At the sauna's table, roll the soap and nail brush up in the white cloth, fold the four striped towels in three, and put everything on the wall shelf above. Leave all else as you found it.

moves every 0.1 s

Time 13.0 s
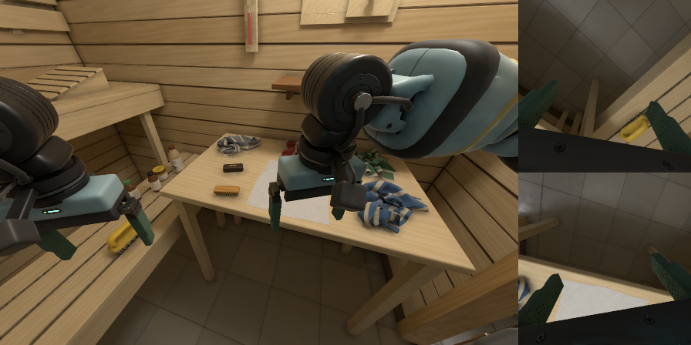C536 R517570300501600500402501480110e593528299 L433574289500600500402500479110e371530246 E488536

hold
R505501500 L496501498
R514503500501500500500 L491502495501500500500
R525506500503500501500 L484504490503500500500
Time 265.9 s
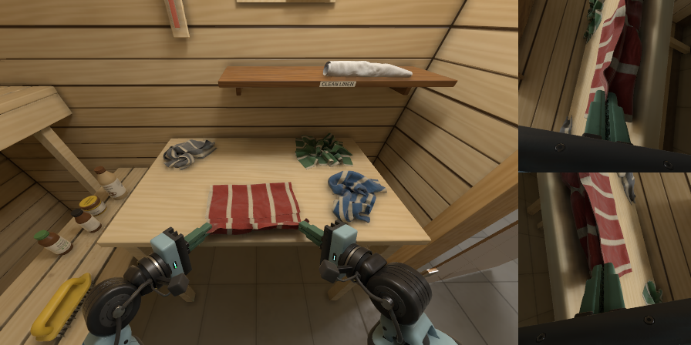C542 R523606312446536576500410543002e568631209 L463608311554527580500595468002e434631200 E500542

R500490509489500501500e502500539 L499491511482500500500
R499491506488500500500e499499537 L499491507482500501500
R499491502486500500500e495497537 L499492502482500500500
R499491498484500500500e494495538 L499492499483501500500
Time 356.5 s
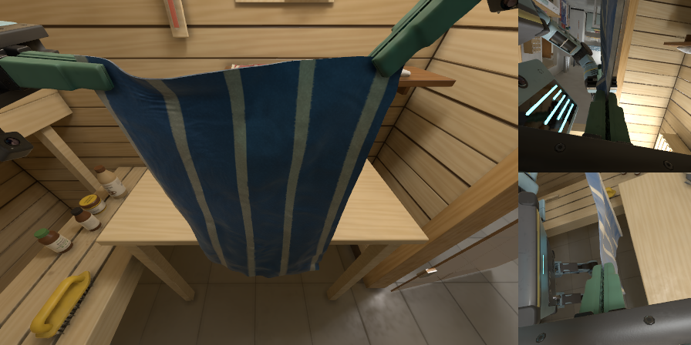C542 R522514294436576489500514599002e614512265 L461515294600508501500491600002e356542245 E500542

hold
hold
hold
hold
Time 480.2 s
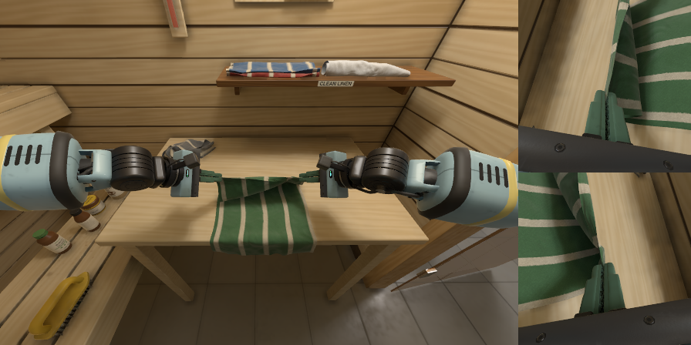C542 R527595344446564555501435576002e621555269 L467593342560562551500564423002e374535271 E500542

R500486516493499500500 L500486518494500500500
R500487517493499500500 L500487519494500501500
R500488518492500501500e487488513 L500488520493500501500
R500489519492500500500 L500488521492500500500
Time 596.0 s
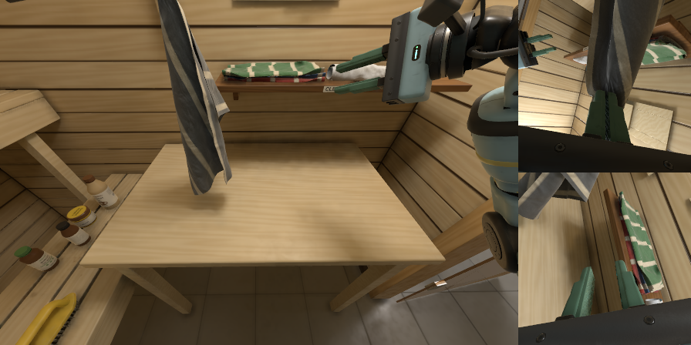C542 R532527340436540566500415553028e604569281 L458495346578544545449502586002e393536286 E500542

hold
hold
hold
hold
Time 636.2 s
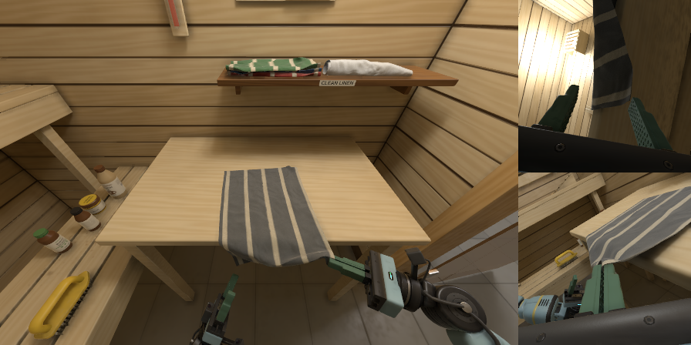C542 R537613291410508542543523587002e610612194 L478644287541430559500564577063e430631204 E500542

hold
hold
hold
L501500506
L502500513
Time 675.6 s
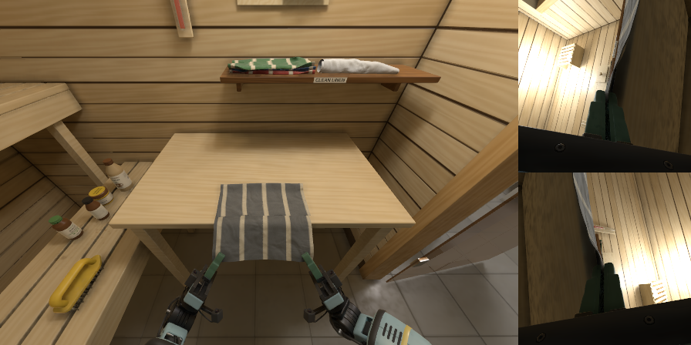C542 R527632303446438557500432426002e602619229 L469632303555439557500568574002e434631204 E500542

hold
hold
hold
hold
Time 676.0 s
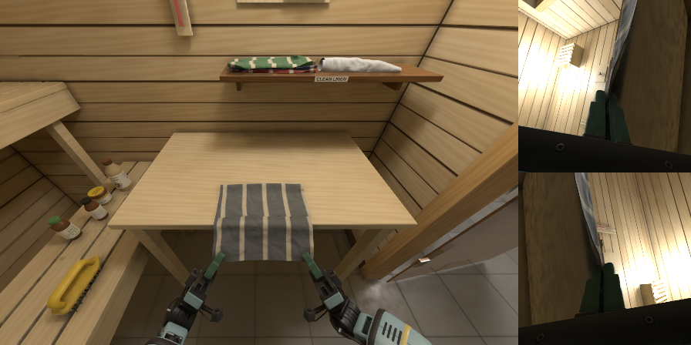C542 R527632302446438557500432426002e601619228 L469632303555439557500568574002e434631203 E500542

hold
hold
R500497499497499499500 L500497499497501501500
R500493498494498498500 L500493497494502502500
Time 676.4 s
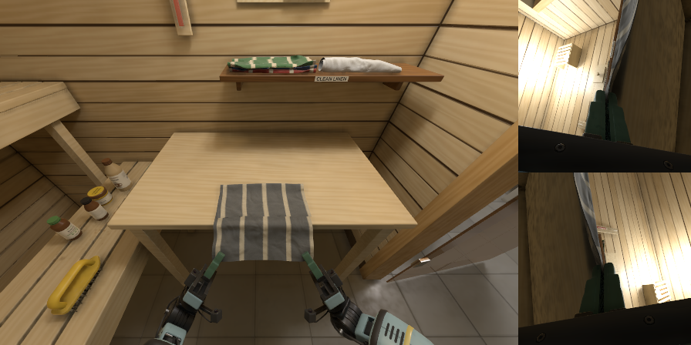C542 R527631302444441558500430429002e602618228 L470631302556441558500570571002e433631202 E500542

R500488496490496498500 L500488495490504502500
R500485495487495497500 L500485495487505503500
R499484494486495497500 L501484495486505503500
R499484494486495497500 L500484494486505503500
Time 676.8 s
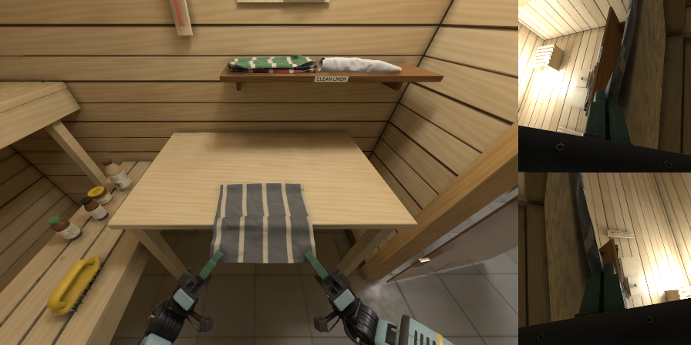C542 R527624300438455564501418443002e613611224 L470624300562455564501582557002e425629193 E500542

R499484495486495497500 L500485494486505503500
R499485495486495497500 L501485495486505503500
R499485495486495497500 L501484495486505503500
R499484495486494498500 L501484495486505502500e457486502
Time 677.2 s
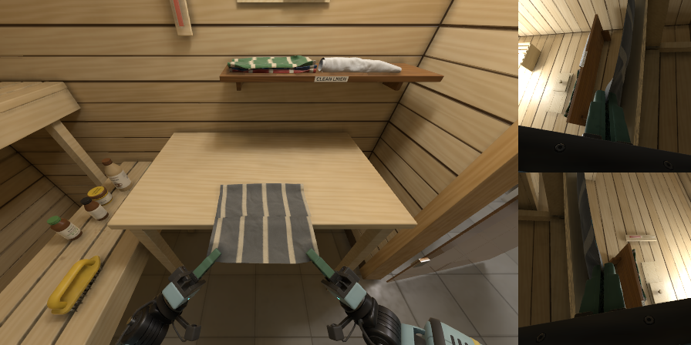C542 R527619298432470567500409459002e622603221 L470618298568470567501591541002e409625190 E500542

R499484494486494499500 L501484495486505502500e454484508
R499484495486494499500 L501484495486506501500
R499484495486494499500 L500484495486506501500
R499484495486495499500 L500484495486506501500
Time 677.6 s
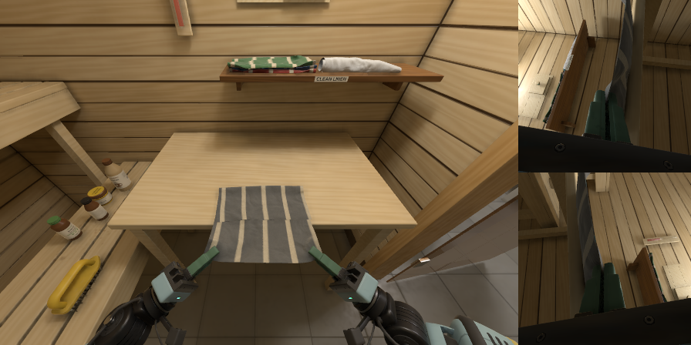C542 R527611296425487565501402482002e628594220 L470611296575487565501598518002e387616196 E500542

R499484494485495499500 L501484495485505501500
R499484494486495499500 L501485495486505501500
R499487496489495499500e507487500 L500488496489505501500
R499491497492496500500e505490501 L500491497492504501500
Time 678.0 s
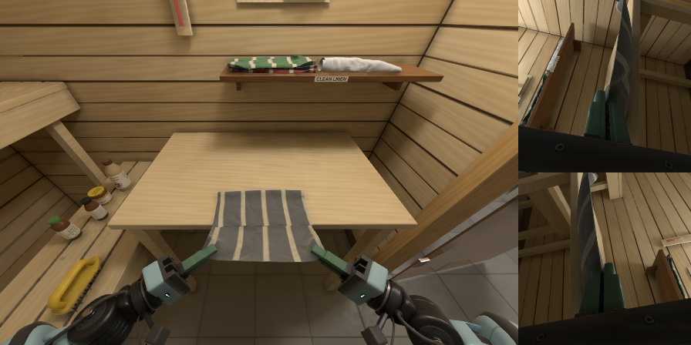C542 R526606294421500561500400500002e632588219 L471605294579499561501600501002e368601212 E500542

Re503495500 L500496498495502501500
R500498499498500500500 L500499499
hold
R500500500
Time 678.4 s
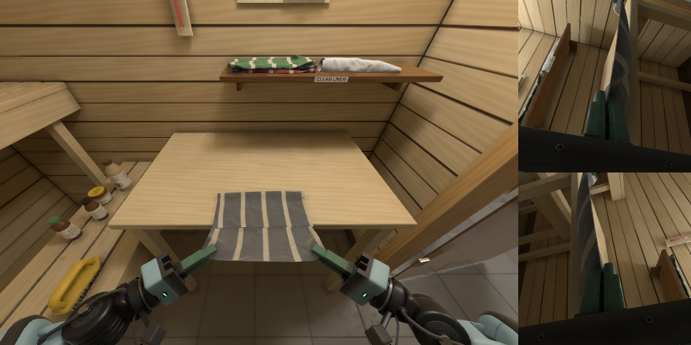C542 R526604293420502560500400504002e633587218 L471604293580503560500600496002e365597215 E500542

hold
hold
hold
R499499496499497500500 L500499496499500500500
R499499493497494500500 L500499492497500499500
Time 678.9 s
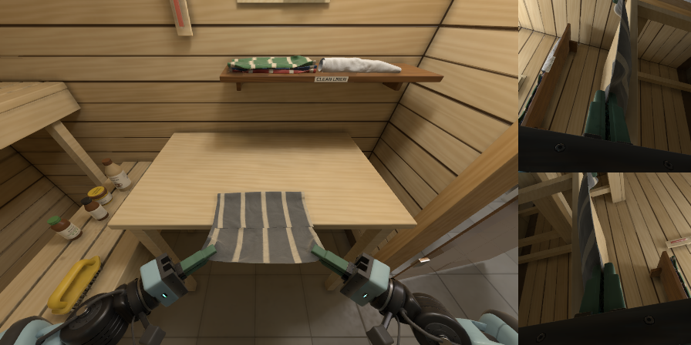C542 R526604292418503558500400505002e633586219 L471604292580503560500600495002e365596215 E500542

R498498494494492500500 L500498494494501499500
R498496499490492501500 L499496499490501500500e489482515
R499494507487494501500 L499493506487501500500e487475527
R499492512486496501500 L500492512486500500500e489474533
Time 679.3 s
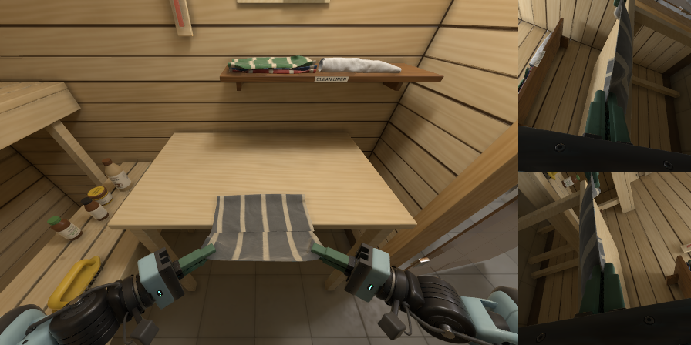C542 R525602293413510548500402520002e636577227 L471602293581511558501598480002e361590221 E500542

R499492513487498501500 L499493514487500500500e492477529
R500493513489499501500 L499494512489500500500
R499494512491499501500 L499495511491500500500
R499494512491499500500 L500495511491500500500
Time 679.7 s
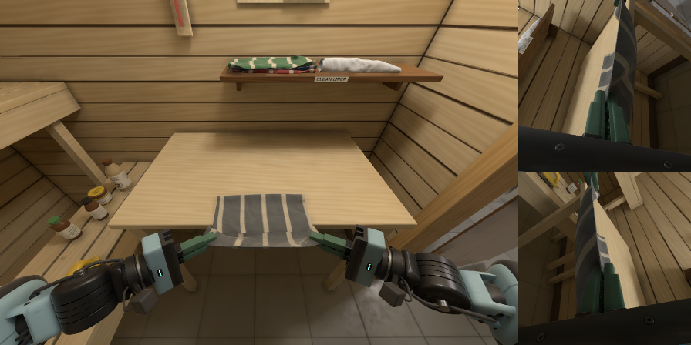C542 R525600298412516545500406535002e637570234 L471599299581520555501594465002e358581231 E500542

R500494511490499500500 L499495511490500501500
R500494511490499500500 L499495511490500501500e499487515
R500495512489501499500 L499496511489499501500
R500495512487503497500 L500496512487497501500
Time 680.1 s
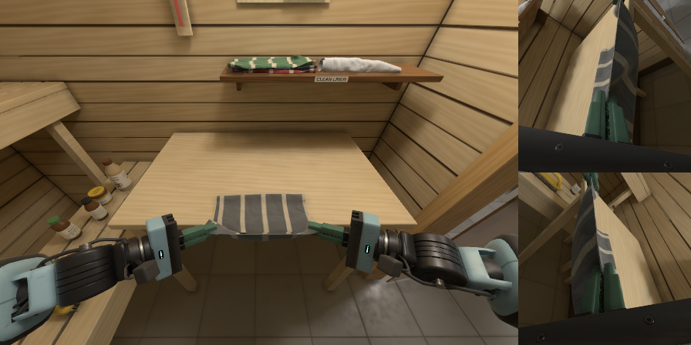C542 R525598303412524542499413550002e636561242 L470597303580530552500587450002e358576238 E500542

R501495512486504497500e498490510 L499495512486497502500
R501495513486505497500e497489511 L499496512485497503500
R500496513485505496500e497489512 L499497512485496503500
R501497512485505496500e496489512 L499498512485496503500
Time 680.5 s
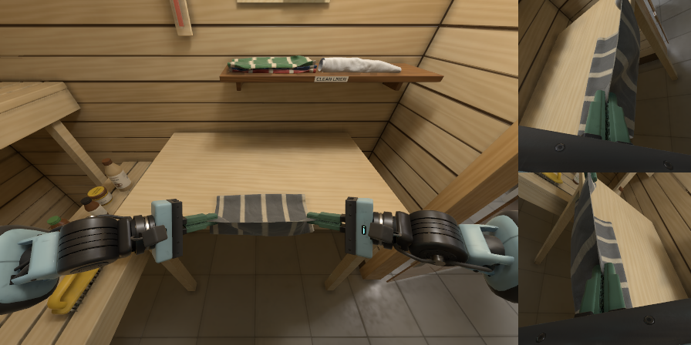C542 R525596309417538541499426567002e635557247 L470596309575544549500574433002e359570246 E500542

R501499511485505496500e496489512 L499498511485497503500
R501500511486505496500 L499499511485497503500
R500500512486504496500 L499501511485497503500
R500502512485503496500 L499503511485498503500
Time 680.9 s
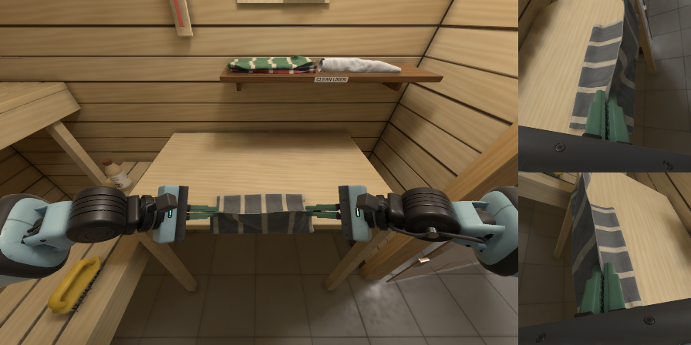C542 R525596314422552536500442582002e633553253 L469596314571558540500557418002e362567254 E500542

R500502511485502495500 L499502511485498503500
R501502510485502495500 L499502511486498503500
R501503510485503495500 L499503510486499504500
R500504510485503495500 L500504510485499504500
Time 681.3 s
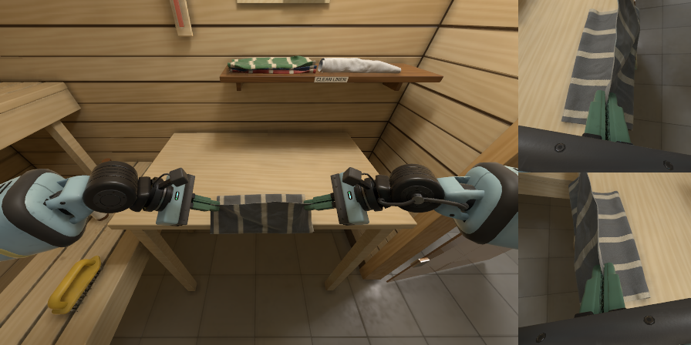C542 R526598318428564526499462592002e629550260 L469598318567569528499538408002e366566261 E500542

R500504510485502495500 L500504510485498503500
R500503510485502495500 L499503511485498503500
R501504510486502495500 L499504510485499504500
R501506510486501495500e485494518 L499505510485499504500
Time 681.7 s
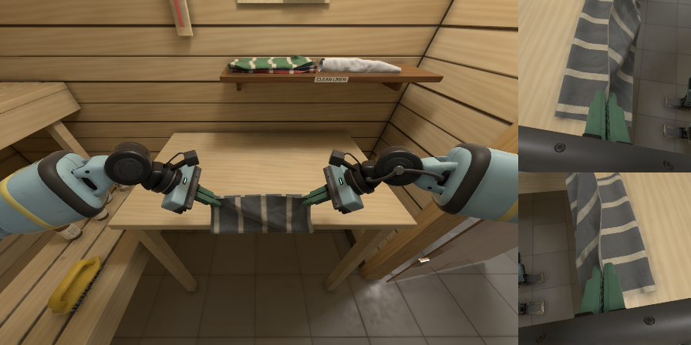C542 R526599323434574513500483599002e623549267 L469599323563577513500517401002e372565268 E500542

R501507510485500494500 L499507510486500504500
R500508510485500494500 L499508510486500504500
R500509510486500494500 L500509510486500505500
R501510509486500494500 L500511510485500505500
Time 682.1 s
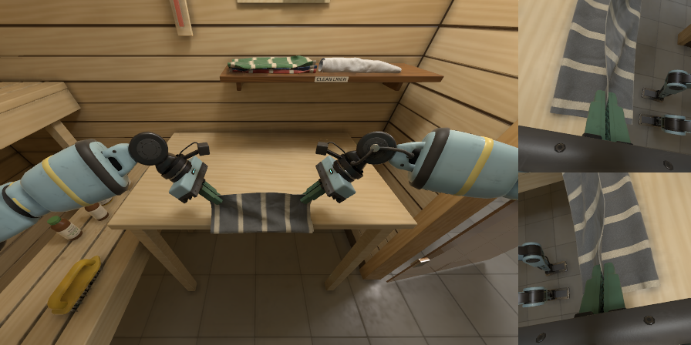C542 R527603327441581496499505600002e615548275 L468603327558582496500495400002e380565276 E500542

R501510509485500494500 L500510510485500504500
R500510509485500496500 L499510509485500503500
R500510508485500498500 L499510508485500502500
R501510508484500499500 L500510508485500501500e521501512
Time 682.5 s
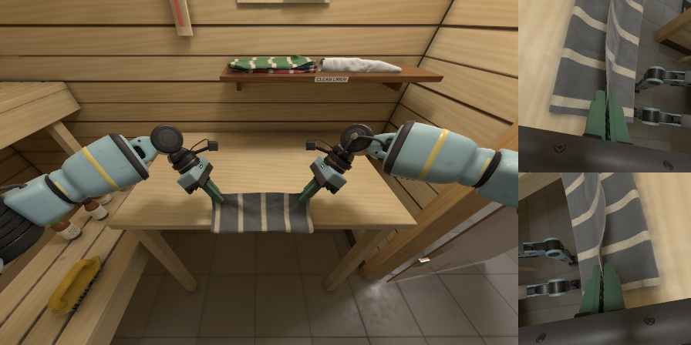C542 R527607331445581477500527596002e606550283 L468607331555581477500472404002e389566282 E500542

R500510507484500500500 L500510508485500500500e523501513
R499510507484500500500 L500510508485500500500
R500511507484500500500 L500510507484500500500
R500511507485500500500 L500511507484500500500e532501513
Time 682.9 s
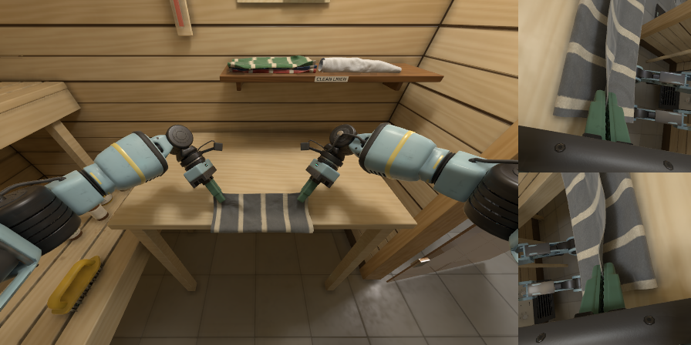C542 R527611334445573459500549587002e594555289 L468612334555573458500450413002e401567288 E500542

R500511506486500500500 L500510506486500500500
R500509505489500500500 L500507505489500500500
R500506503493500500500 L500505503493500500500
hold
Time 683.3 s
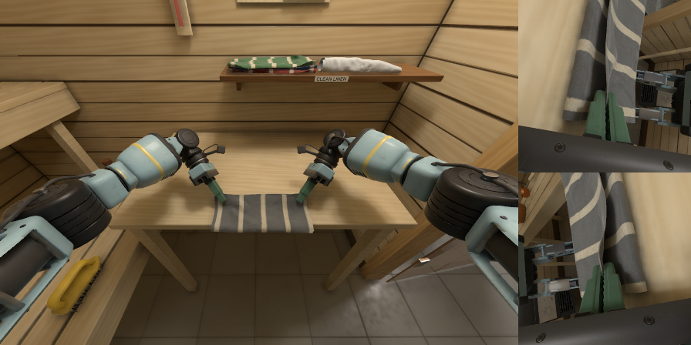C542 R527614336445567449500561579002e582560293 L468614336555566449500439421002e413568292 E500542

R500500500499500500500
hold
L500500500
hold
L500500500499500500500
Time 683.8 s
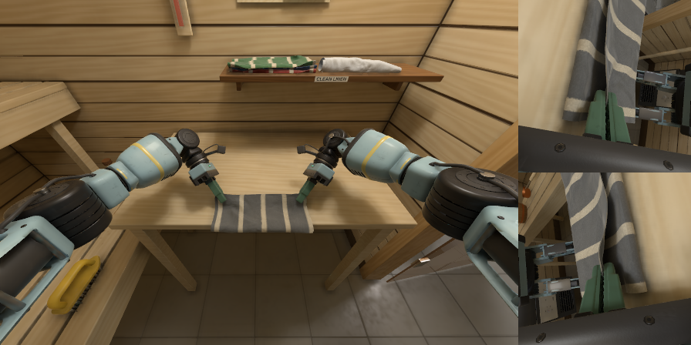C542 R527614336445566449500561579002e581561293 L468615336555566449500439421002e413568292 E500542

hold
hold
R500500500500500500520 L500500500500500500520
hold
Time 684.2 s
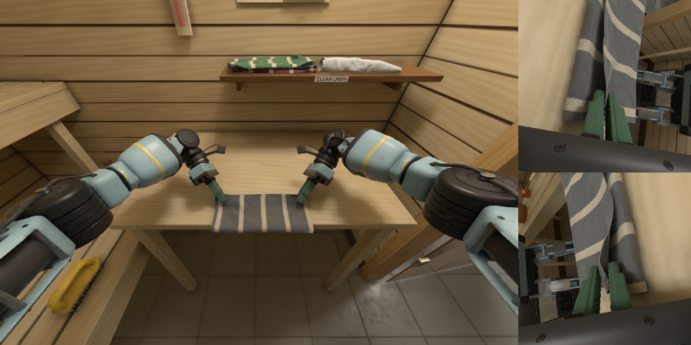C542 R527614336445566449500561579019e581561293 L468615336555566448500438421012e413568292 E500542

hold
hold
hold
hold
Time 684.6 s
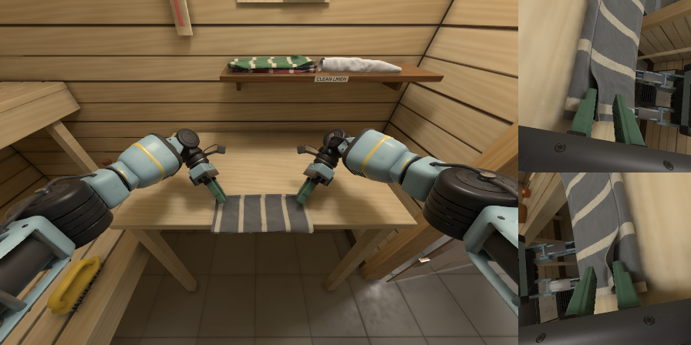C542 R527614336445566449500561579022e581561293 L468615336555566448500438421022e413568292 E500542

R505497503503500501500 L496496504504499499500
R510493507507501501500 L491493508507499499500
R512490509509502502500 L487491509509499498500
R511491509509501502500 L489491508509499498500
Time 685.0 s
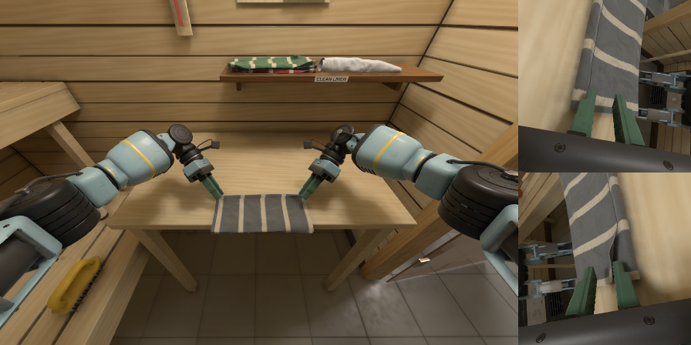C542 R531612339443570456500553585022e586558292 L464612339557570456500447415022e408566291 E500542

R511492509508501502500 L488491509508498498500
R510492509508501502500 L489492509507499498500
R508495505505501501500 L493495506505499499500
R503498502
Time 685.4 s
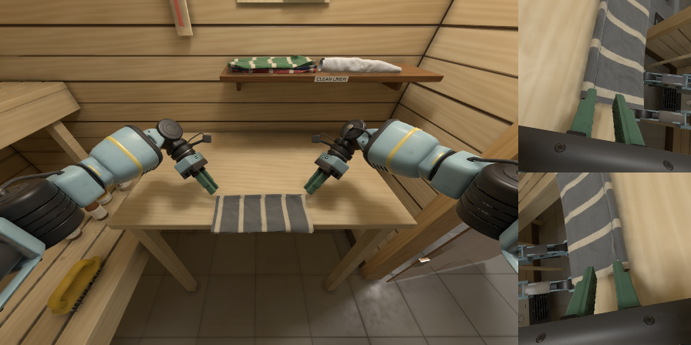C542 R534609342441572463500545589022e592556290 L461609342559572463500455411022e403565290 E500542

hold
hold
R500498499503500500500 L500498499503500500500
R500495497507500501503 L500495497507500499503
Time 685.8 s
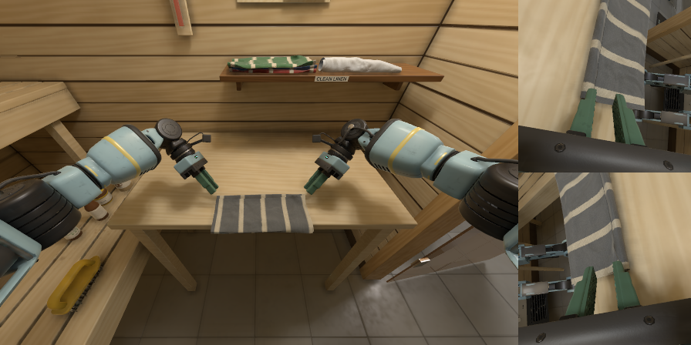C542 R534609342441573464500544590022e593556289 L461609342559573465500456410022e402565289 E500542

R500491495511500501500e525488488 L500492495511500499500
R500489494514500501500 L500490494514500499500
R501489494516501501500 L500490493515500499500e471494485
R501490494516501502503 L500490493515500498503
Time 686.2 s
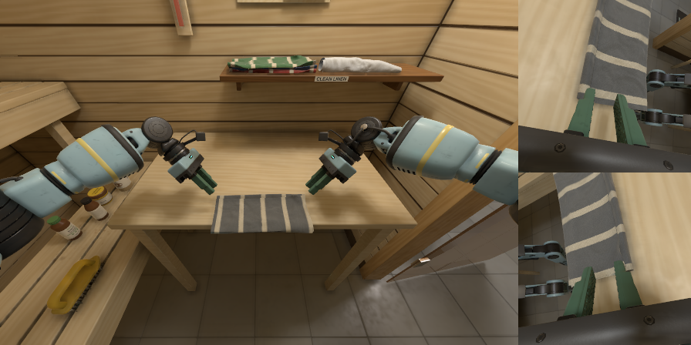C542 R534604339440578482500523597028e604551284 L461604339560578481499477403028e390563284 E500542

R500490493515500502500 L501491493515500498500
R500491493515500501500 L500492494516500498500
R500492494515500501500 L500493494516500498500
R501493494515500502504 L500494493515500498504
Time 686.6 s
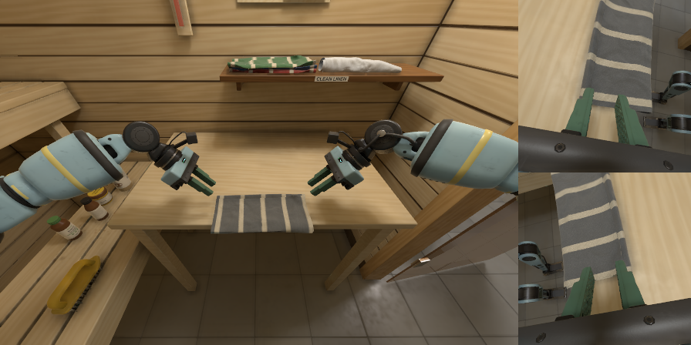C542 R534600336438578500499500600032e614549276 L461601336562578500499501400032e380563277 E500542

R501495494515500502500 L501495493515500499500
R500496493516500501500 L501496493515500499500
R500497493516500501500 L500497493515500498500
R500498493515500501503e514497484 L500498493515500498503
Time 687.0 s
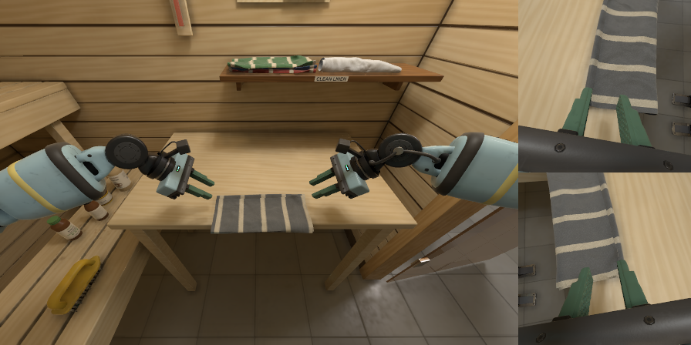C542 R534599333436575518500476597035e622549269 L461599333564575518500524403035e373563270 E500542

R500500493515500502500 L500499493515500498500
R500500493515500502500 L500500493515501499500
R500501493515499501500 L500501494515501499500
R500501494515499501503 L501502494516501498503
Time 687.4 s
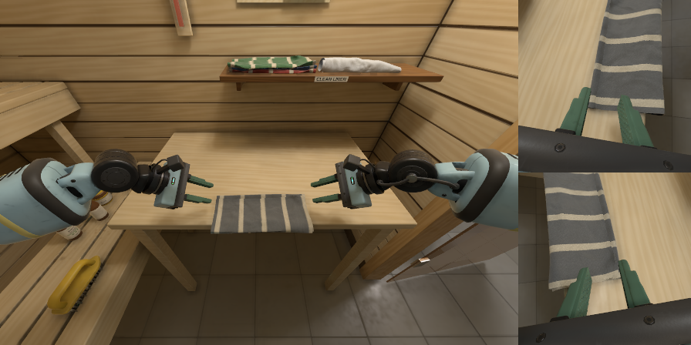C542 R534599330434567534499455589038e627549262 L461599330566567534499545411038e367565263 E500542

R500503493515499501500 L501502493516501498500
R500503493516499501500 L500503492515501499500e491502485
R500503493516499501500 L500503492515501499500e491501485
R500503493515499501504 L500503493515501498504
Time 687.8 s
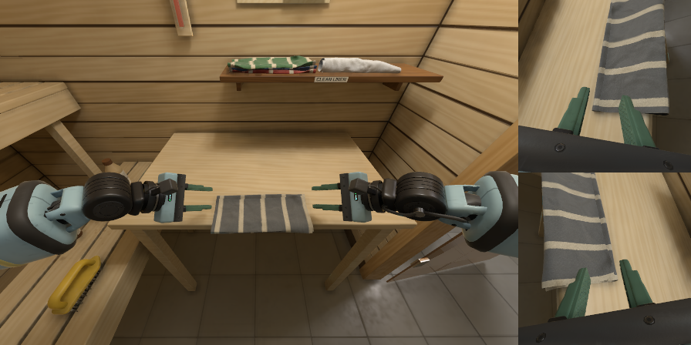C542 R534600327432557547499436576042e631551256 L462600327568556547499565424042e363566256 E500542

R500504492515499501500 L500505492515501498500
R499504491516499501500 L500504491515501499500
R500504490516499502500 L501504490516501499500
R501504491515499501503 L501504490515501499503
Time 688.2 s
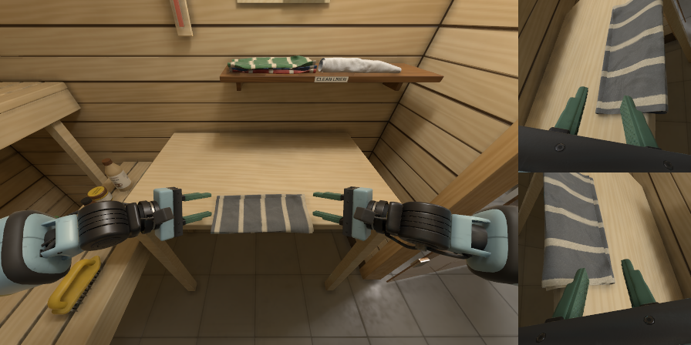C542 R534601323430545556500422562042e634559249 L462602323570545556499579438042e360570249 E500542

R500504491513499500500 L501504491513501499500
R500503492511500500500 L500503492511501499500
R500503492510500501500e501523483 L499503492509500500500
R499503492509500501500e499527482 L499503492508500500500
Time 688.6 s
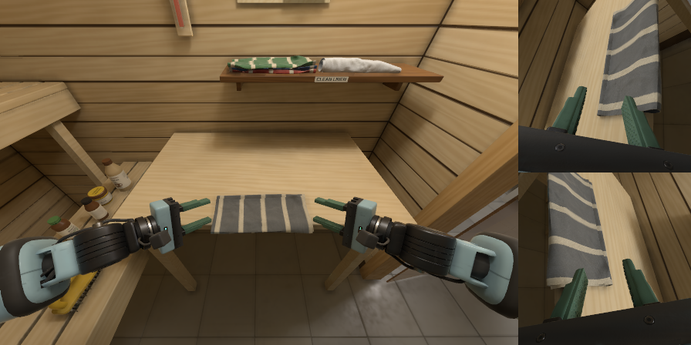C542 R533603319429533563500411546045e635568242 L462603319571533563500589454045e360576242 E500542

R500504491508500500500e498529479 L500504491508500500500
R501504490507500499503e497529477 L500504491507500500503
R501504490507500499500e496528477 L500503491507499500500
R501504490507500500500e494527476 L500503490507499500500
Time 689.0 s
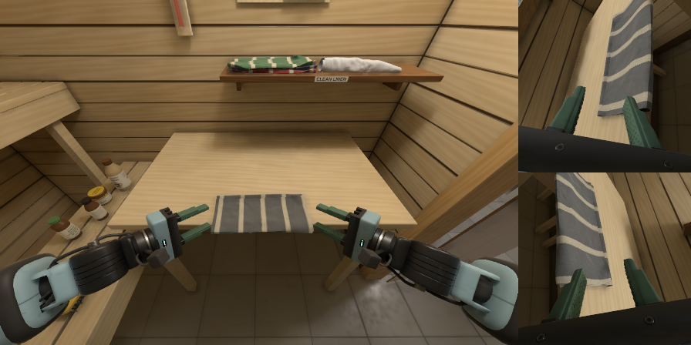C542 R533604314429526566500407536048e634580233 L462604315570526566500593464048e360582236 E500542

R501506487508501500500e491530470 L500505487509500500500e502515480
R501508484510501500500e488532464 L500506485511500500500e504518475
R501510483512501500504e486532461 L500508483512500499504e507525469
R502512484513501500500e483530461 L499511484513500499500e514533461
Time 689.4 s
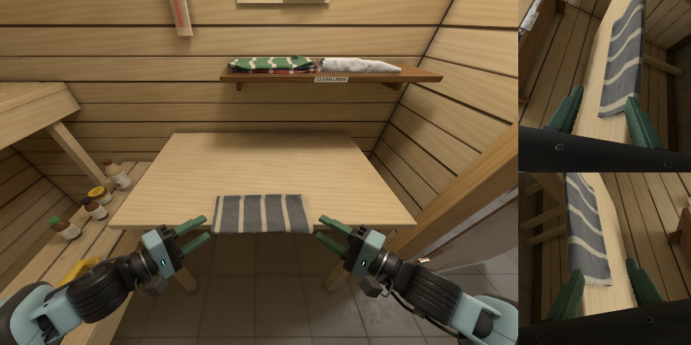C542 R534607308430515570500402521052e629593219 L462607308571514569500598479052e362590225 E500542

R502517486515501499500 L499516487515499500500
R502522492515502499500 L498521492516497501500
R502525497514502500500 L497525496514497500500
R502524499511502500500 L497525499510497500500
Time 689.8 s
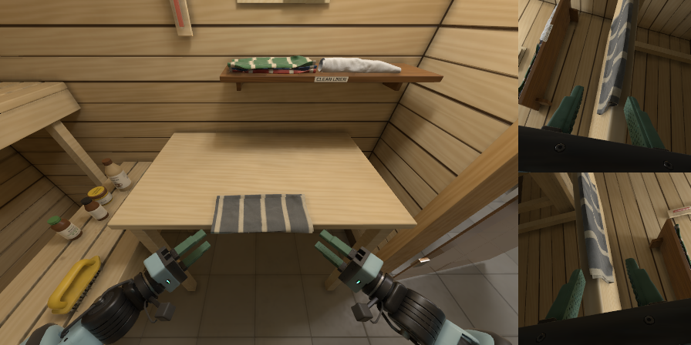C542 R535616305432500573500400499052e621604206 L461616305568499573500600501052e374607207 E500542

R502519500507502500500 L498520500507498500500
R501511500 L500510500
L500503500
R499500500500500500500
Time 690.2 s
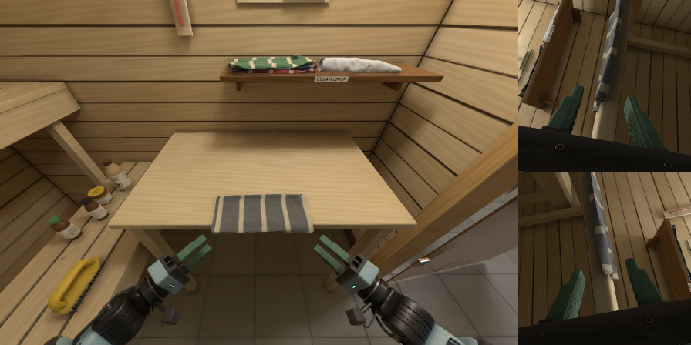C542 R535620305433496574500400495052e617607203 L460620305567496574500600506052e381613201 E500542

hold
hold
R497500505 L504500505500499500500
R493500511499501500497 L508500511499499500497
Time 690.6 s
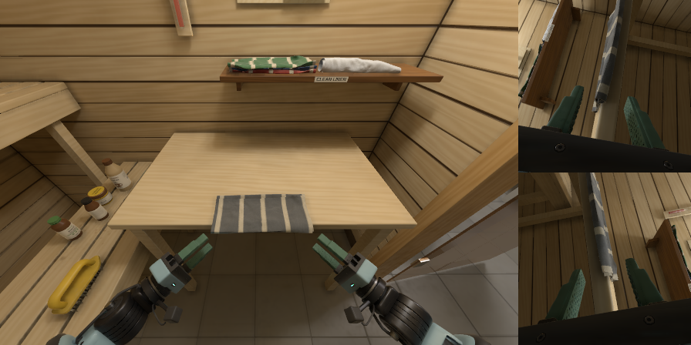C542 R534620306433496574500400495052e617608204 L462620307567496574500600505052e382613202 E500542

R489501516499502500500 L512500516499498500500
R487501519499503500500 L514501518498498500500
R489501517498503500500 L513501517498498500500
R492500514498502500486 L509501514498497500486
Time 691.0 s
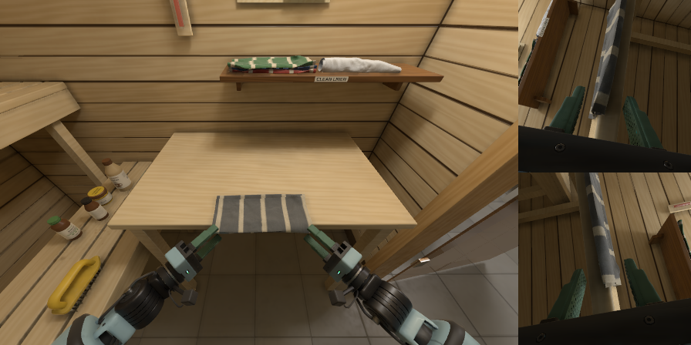C542 R529620313436498577500400497042e611614209 L467621314564498577500600503042e384616210 E500542

R495500508 L505500508
R498500504499501500476 L502499504499499500476
R499499502498501500500 L501499502
R499498501499501500479 L501498501499500500479
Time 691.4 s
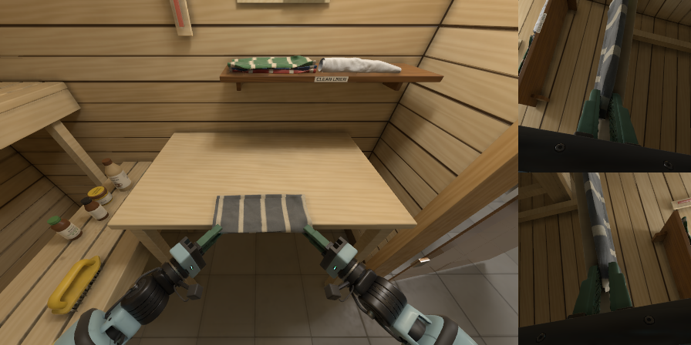C542 R528620315437499578500400499012e609615211 L468620316563499578500600502013e385617213 E500542

R500498501499500500500 L500498501498500500500
R501501500e498501498 L499498501
R500501500499500500500e498502498 L500499500
R500501500
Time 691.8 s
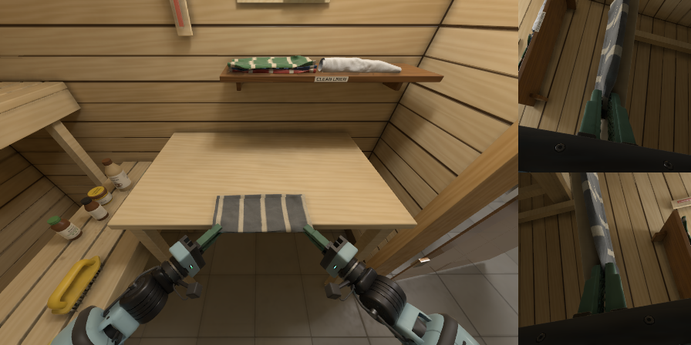C542 R528619316437499578501400500004e608616211 L468620316563500578500600500009e384616214 E500542

L500500500
hold
hold
R500495499498500499500 L500494499498500500500
R500488498495500499500e494503493 L500487498496500500500
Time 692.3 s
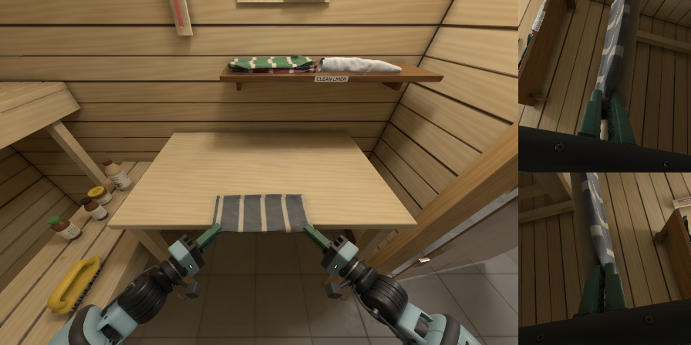C542 R528618315437502578500400502004e608616210 L468618315563502578500600498009e383615215 E500542

R500480498492500500500e488507493 L500479499493500500500
R499475500490500500500 L500474501490500500500
R500473505488500500500 L500473505487500500500
R501474511486500500500 L500474510486500500500
